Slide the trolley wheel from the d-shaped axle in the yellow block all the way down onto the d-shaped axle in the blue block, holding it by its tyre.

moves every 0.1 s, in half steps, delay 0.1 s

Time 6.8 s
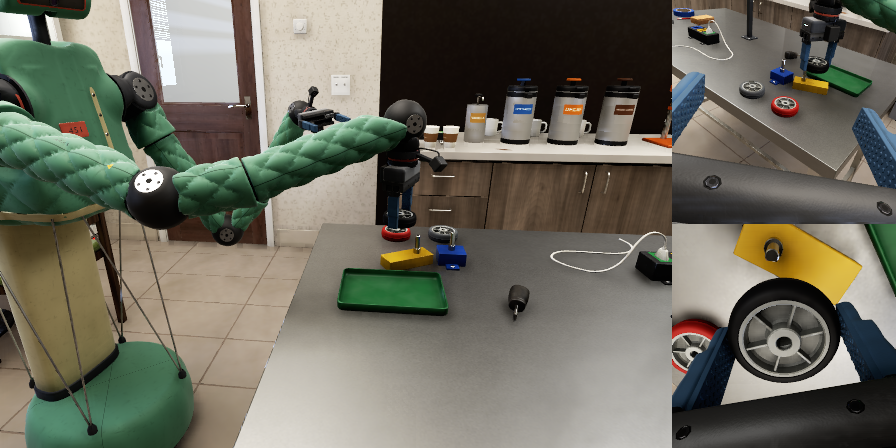C521 R535582466500600499457499410074e416556432 L498543573554507416416511447110e397641602

R465496518501462501500
R465496518501462499500e495498483
R464498519501462499500e493488474
R465500515501462501500e493480474
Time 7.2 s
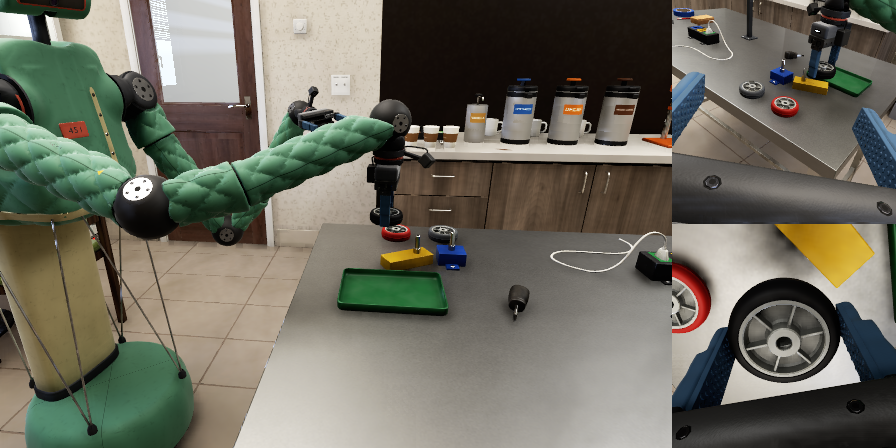C521 R528583470500600499484499401074e413558427 L498543573554507416416511447110e397641602

R469504517501464501500e495484483
R472508514501464501500
R474516513500462500500
R477524510500462500500
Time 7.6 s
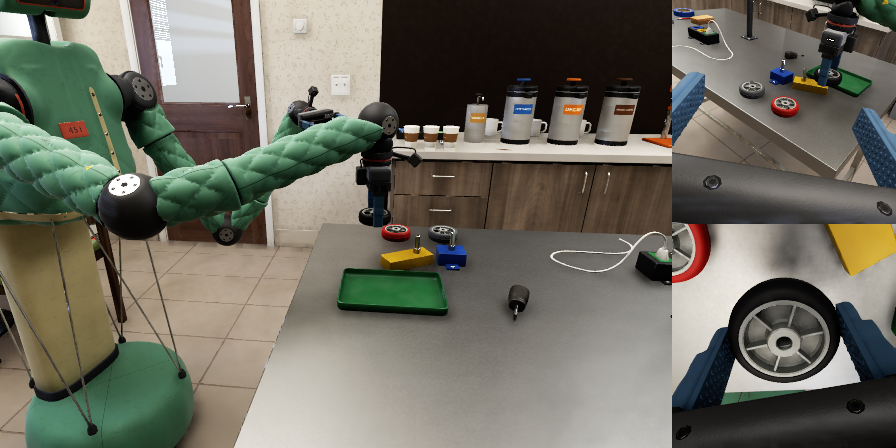C521 R522585474500600500511500401074e411556420 L498543573554507416416511447110e397641602

R483536508501462499500
R488548505501462501500
R493558501500464500500
R496560498500468500500
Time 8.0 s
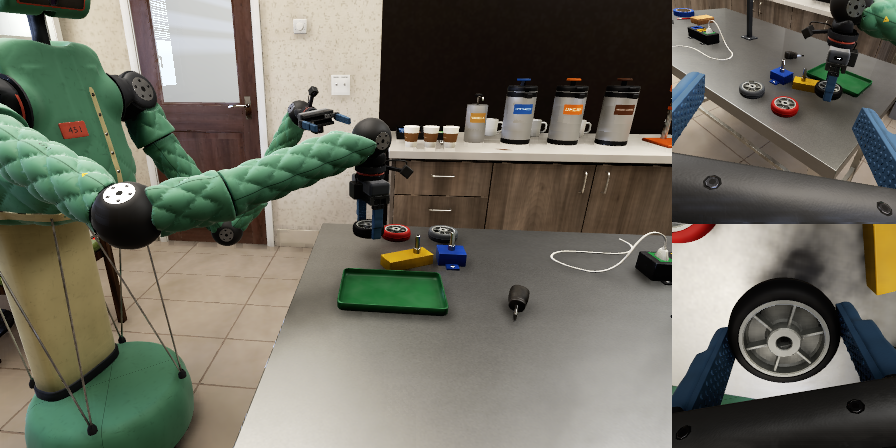C521 R519594475499600500538500407074e408559418 L498543573554507416416511447110e397641602

R496550498501478499500
R496532498501488499500
R497514497
R499506499
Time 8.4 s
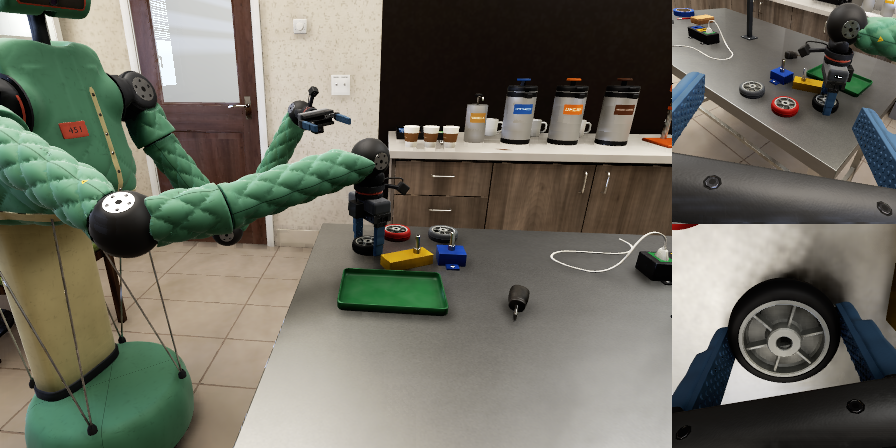C521 R519604475500600500550500413074e407563417 L498543573554507416416511447110e397641602

R497502500
hold
hold
R497496500
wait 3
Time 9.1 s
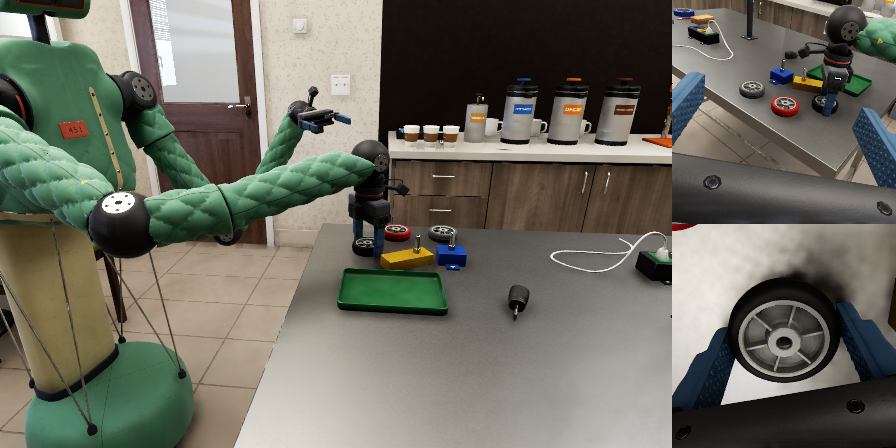C521 R519604475500600500550500413074e407564417 L498543573554507416416511447110e397641602

hold
R497498497500500500521
hold
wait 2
R497496500
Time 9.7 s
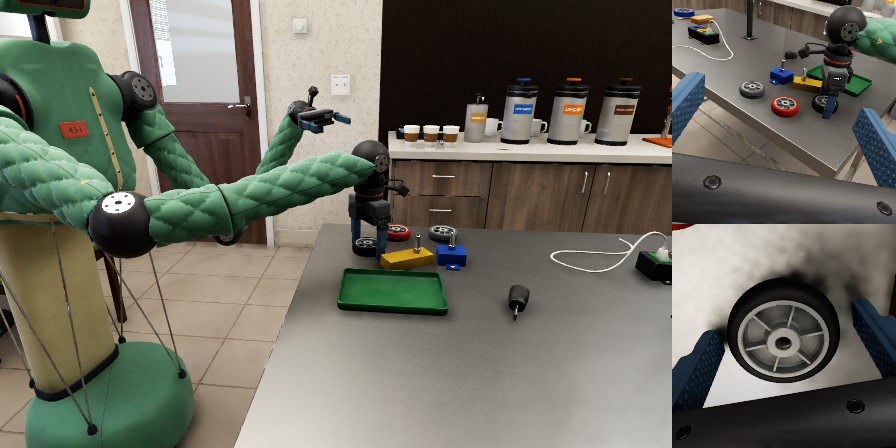C521 R519604475500600500550500413095e407564417 L498543573554507416416511447110e397641602

hold
R497494500500508500500
R497492500500522500500
R499490501500540500500
R499492501500558500500
